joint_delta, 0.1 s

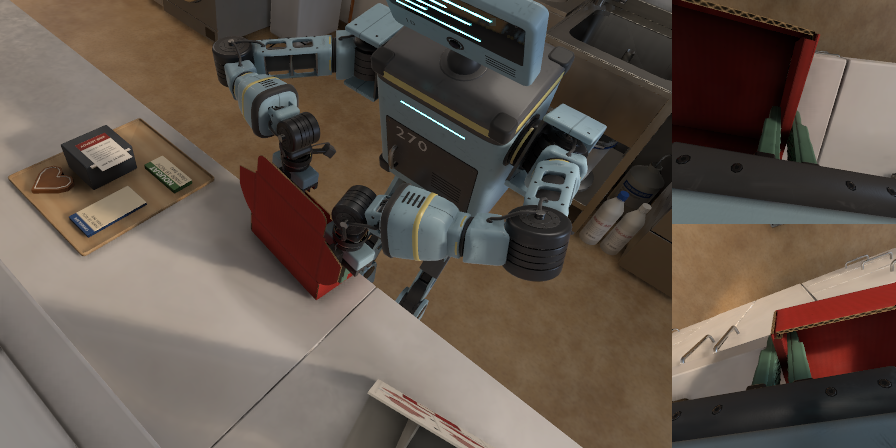R joints 102 48 -83 128 84 -93 86, 380 -182 43, 0 0 -100, 12 99 0, 9. L joints 125 17 -110 99 100 -72 71, 461 40 43, 0 -1 -100, 13 99 -1, 9. Torso joints 444. Base. Camera 991 341 890, -56 -35 -75, -65 75 13

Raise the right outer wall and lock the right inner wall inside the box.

R501500501500501499500510 L500499499500498499502491 B500500500
